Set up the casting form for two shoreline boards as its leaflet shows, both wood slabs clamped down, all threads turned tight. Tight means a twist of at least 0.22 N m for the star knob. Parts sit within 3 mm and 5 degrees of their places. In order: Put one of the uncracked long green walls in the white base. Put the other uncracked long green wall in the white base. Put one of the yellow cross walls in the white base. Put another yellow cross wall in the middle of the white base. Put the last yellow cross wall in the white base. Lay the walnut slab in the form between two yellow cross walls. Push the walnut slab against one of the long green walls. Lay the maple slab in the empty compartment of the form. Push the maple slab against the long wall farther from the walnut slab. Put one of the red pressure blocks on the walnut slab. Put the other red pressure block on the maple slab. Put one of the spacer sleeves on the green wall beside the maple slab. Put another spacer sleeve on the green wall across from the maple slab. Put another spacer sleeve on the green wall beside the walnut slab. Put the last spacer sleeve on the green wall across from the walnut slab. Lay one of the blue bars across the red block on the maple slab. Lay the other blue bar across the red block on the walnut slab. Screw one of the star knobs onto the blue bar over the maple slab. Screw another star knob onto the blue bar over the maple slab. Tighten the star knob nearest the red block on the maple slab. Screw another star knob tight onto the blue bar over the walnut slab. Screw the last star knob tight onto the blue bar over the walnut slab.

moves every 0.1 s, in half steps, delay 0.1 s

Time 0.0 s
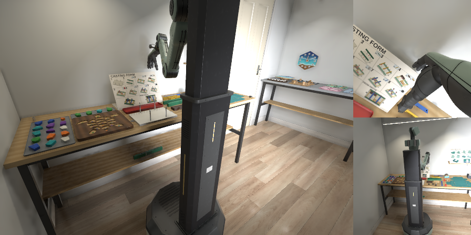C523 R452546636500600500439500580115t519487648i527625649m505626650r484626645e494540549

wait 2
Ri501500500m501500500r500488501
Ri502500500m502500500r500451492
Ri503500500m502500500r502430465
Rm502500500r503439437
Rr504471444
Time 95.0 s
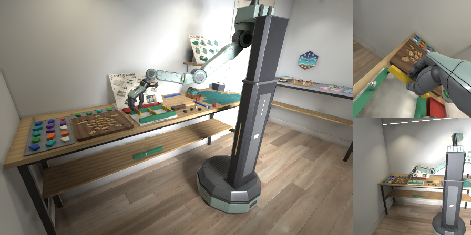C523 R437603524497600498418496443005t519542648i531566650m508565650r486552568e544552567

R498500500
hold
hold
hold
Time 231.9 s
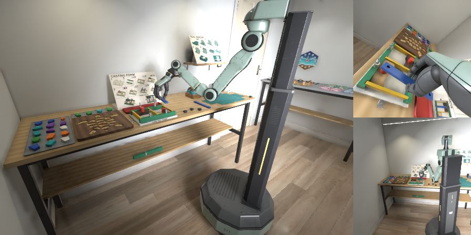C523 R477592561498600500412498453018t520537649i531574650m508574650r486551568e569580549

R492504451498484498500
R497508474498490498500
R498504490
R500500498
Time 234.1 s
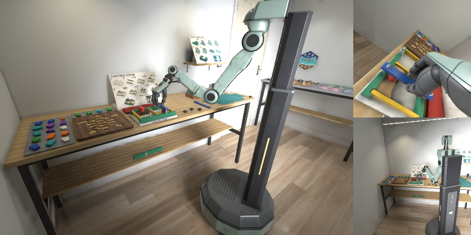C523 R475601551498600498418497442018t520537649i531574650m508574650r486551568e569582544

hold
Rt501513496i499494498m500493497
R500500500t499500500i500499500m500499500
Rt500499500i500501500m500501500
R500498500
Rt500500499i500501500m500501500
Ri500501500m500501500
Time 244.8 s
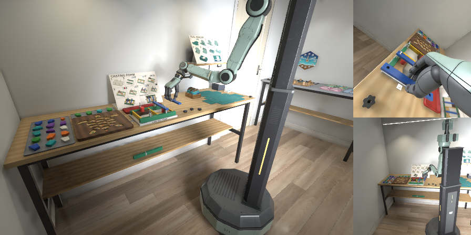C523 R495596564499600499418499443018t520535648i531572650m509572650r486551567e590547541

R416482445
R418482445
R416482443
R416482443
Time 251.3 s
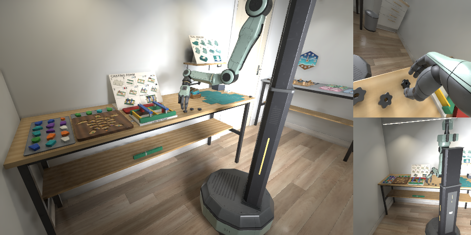C523 R523611563499600497470497405045t520524648i531588650m508588650r486548580e595548542

R502518500t500503500i500496500m500497500
R500534500t500504500i500495500m500495500
R500534500t500504500i500495500
R500526500500498500500t500504500i500495500m500495500
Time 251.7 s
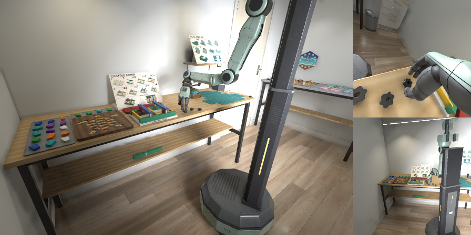C523 R523615564499600497470497405039t520527648i531584650m508585650r486548580e594547543

R500516500i500495500m500495500
R500508500t500503500i500495500m500495500
R500504500t500503500i500494500m500495500
Rt500504500i500494500m500495500
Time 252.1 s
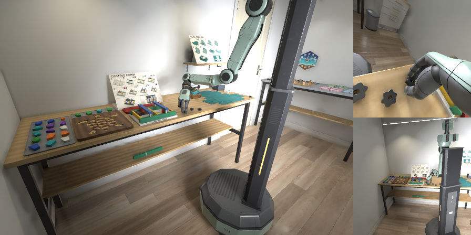C523 R523618564499600497471497404030t520530648i531579650m508580650r486548580e594547543

Rt500499500i500499500m500498500
Rt500511498i499495498m500496498r500500499
Rt502522494i498491497m500492496r500500496
R498498498500502500500t503531490i498486495m500488494
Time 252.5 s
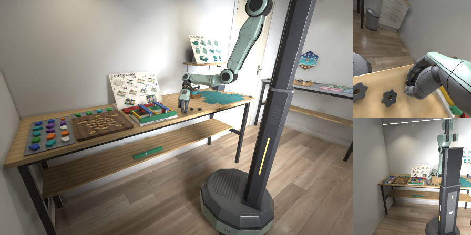C523 R523619564499600497471497404028t520530649i531576650m508577650r486548579e594547543

R490482492500506500500m499487494r500500496
R480466483500510500500t503529490i498485495m499485494r500500497
R463452466500518500500r500500497
R444444452500528500500t503528491r500501497
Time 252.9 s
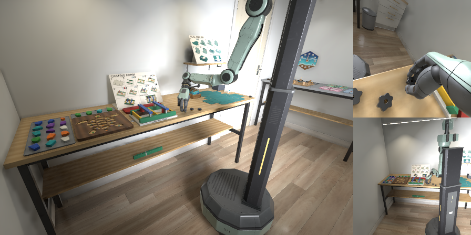C523 R521615562499600497467497406024t520533648i531575650m508577649r486549575e594548542

R432442446500534500500i497485495r500501497
R430444442500534500500
R432446442500534500500r500501497
R432448442498536502500
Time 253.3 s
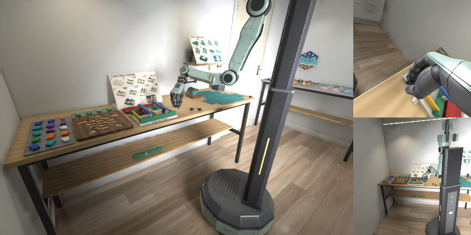C523 R505601548500600499443499418024t520533648i531575650m508577649r486550571e594548536

R430452442498536502500
R432460446498534502500r500501498
R449484459500524502500
R469506476500514502500
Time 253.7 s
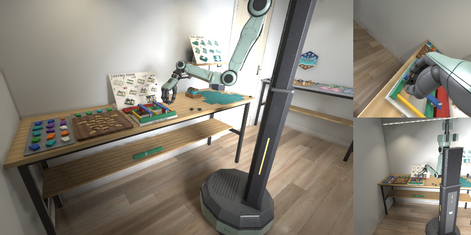C523 R492592537499600498425498434024t520533648i531575650m508577649r486551569e592548534

R486512489498508502500
R495506497
R498502500
hold
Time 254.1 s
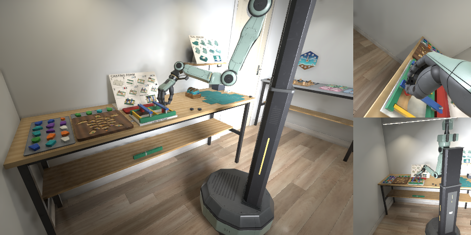C523 R487593534498600498421497439024t520533648i531575650m508577649r486551567e591548533

hold
hold
R500500500
hold
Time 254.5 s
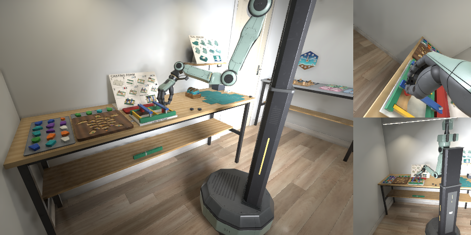C523 R487593534498600498421497439024t520533648i531575650m508577649r486551567e591548533

hold
R500502498
hold
R502506498
R502510498
R500512500
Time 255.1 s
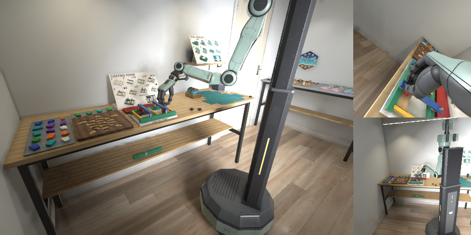C523 R487594533498600498421497439024t520533648i531575650m508577649r486551567e591548533

R500510500
R500504500500502500500
hold
R500500500
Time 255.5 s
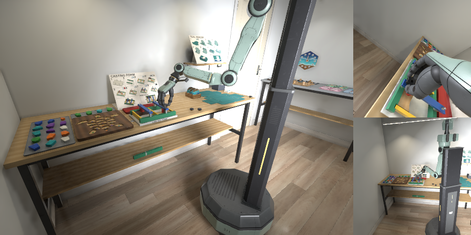C523 R487596533498600498420497440024t520533648i531575650m508577649r486551567e591548532

hold
hold
R500504500
R500508500500504500500
R500506500500526500500
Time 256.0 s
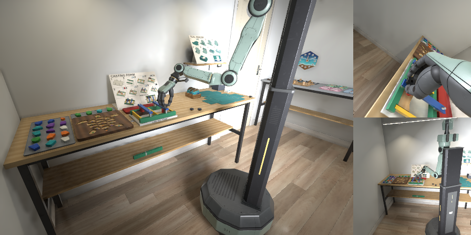C523 R487597533498600498420497440024t520533648i531575650m508577649r486551567e591548532

R500502500500550500500
R500500500502560500500
R500500500502558500500
R500500500500554502500
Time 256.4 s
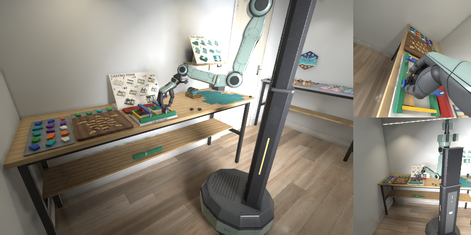C523 R487597533498600499404498473024t520533648i531575650m508576649r486551567e598550529

R500500500500554502500
R500500500500554500500
R500500500500554500500
R500500500502552500500
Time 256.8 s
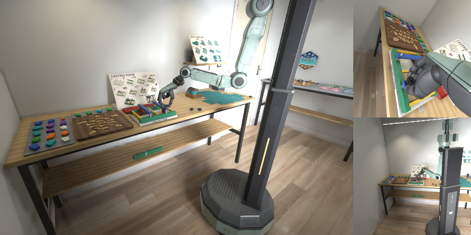C523 R487597533498600500401498514024t520533648i531575650m508576649r486551567e604551526

R500500500502552500500
R500500502500554500500
R500500502500558500500
R500500502500560500500
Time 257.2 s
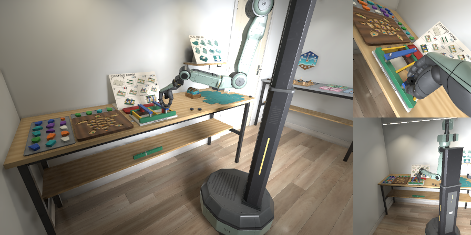C523 R487597533498600501415497553024t520533648i531575650m508576649r486551567e602551525

R500500502500560500500
R500500500502540498500
R500500500502514498500
hold
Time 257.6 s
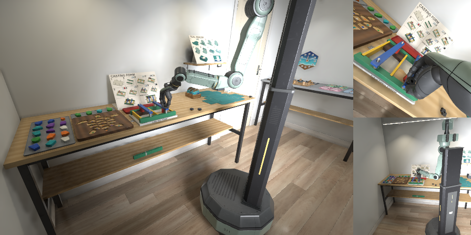C523 R487597533499600503439497580024t520533648i531575650m508576649r486551567e594549522

hold
R500498502498500500500t502518495i498491497m500492497
R498498502498498500500t500503500i500498500m500498500
R485498507500488500500t500499500i500501500m500501500
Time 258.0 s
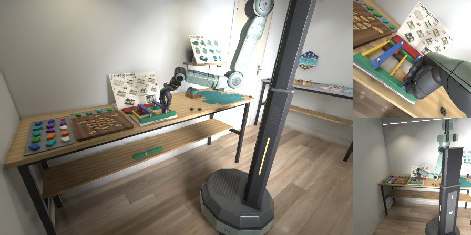C523 R487597533499600502439498579024t520532648i531575650m508576649r486551567e594549522

R470500512500478500500
R458500514498474498500t501503499i500503500m500502500
R452500515498474498500t501507499m500502500
R460500522498474500500t501510498i500504500m500504500
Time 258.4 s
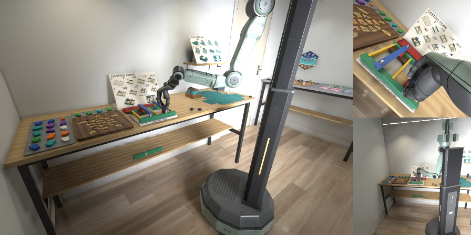C523 R481597534500600500427500569040t521518650i531576650m508578649r486551567e592548523

R477502529500472500500t496511498i500507500m500506500r500498505
R498500531500472500500t493509498i500507500r500499506
R514498528500472502500t490505499m500504500r500500508
R525500515500470502500t489499500r500499507
